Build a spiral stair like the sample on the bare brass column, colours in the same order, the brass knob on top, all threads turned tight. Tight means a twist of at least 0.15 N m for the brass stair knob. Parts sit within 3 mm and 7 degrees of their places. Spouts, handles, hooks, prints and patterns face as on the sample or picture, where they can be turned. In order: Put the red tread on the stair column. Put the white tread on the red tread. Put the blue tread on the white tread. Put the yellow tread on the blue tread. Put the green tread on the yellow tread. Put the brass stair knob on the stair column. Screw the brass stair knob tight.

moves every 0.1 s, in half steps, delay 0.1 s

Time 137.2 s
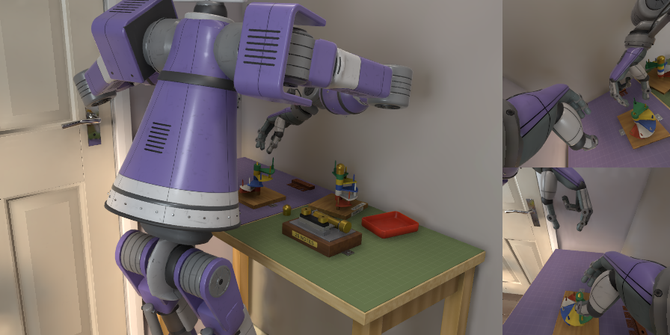C520 R515615635459590485465500594036t515521624i524572625m507572625r490540565e580558561 L484602646500600500429500430038t515480624i524427625m507427625r490460566e395579628

R583442447507544481500 L573566433500512500500t500496500i500503500m500502500
R585444446503546480500 L573566433500512500500t500501500i500499500m500499500r500500501
R587446448502548477500 L571566432500512500500m500499500r500500501
R586446450500548477500 L571566432500512500500t500501500
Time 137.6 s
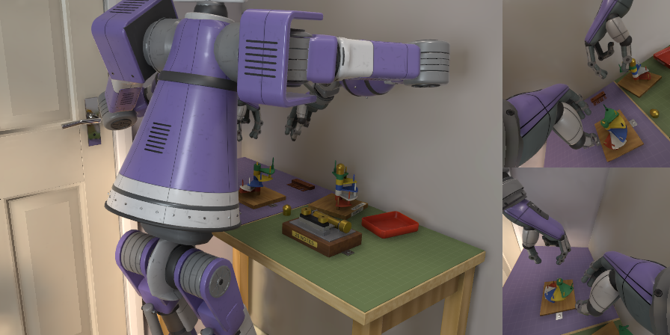C520 R534602624472596500500500600035t515522624i524572625m507572625r490540566e591545541 L500616631500600500422500437038t515480624i524427625m506427625r490460566e410594624

R586448450497546478500 L571566432500510500500
R587448453495546477500e510462442 L570566434500512500500
R588448451492548476500 L572568435500512500500
R583450453490546480500 L564570440501512498500
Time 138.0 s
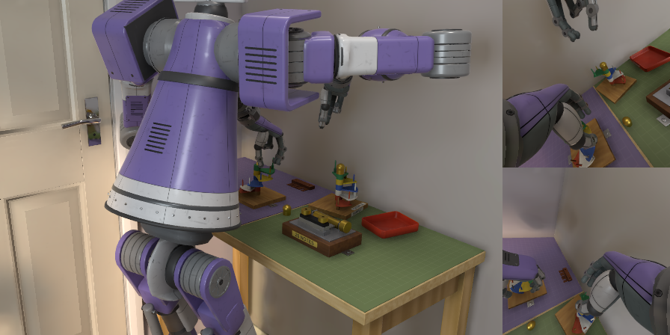C520 R551592614488599505531499595035t515522624i524572625m507572625r490540566e594538527 L514630618499600500418499443039t515480624i524427625m506426625r490460566e424605616

R574456459490540481500 L552570451501510498500
R560466468490532486500 L536564466498508499500
R539478480493522491500 L516546485498506499500
R520488490494512494500 L503526497
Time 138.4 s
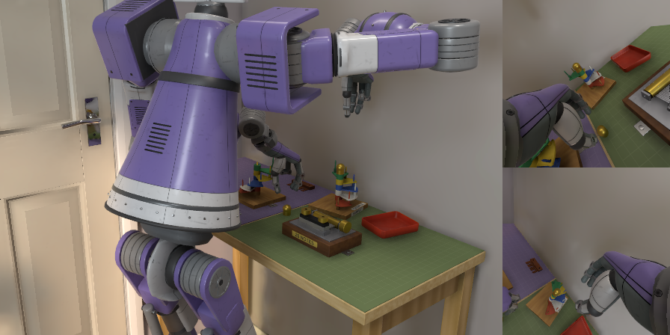C520 R565584607499600501554500584035t515522624i524572625m507572625r490540566e594534521 L523643610499600500414499448039t515480624i524427625m506426625r490460566e429609610

R508496496 L500512500
R502500501
hold
hold
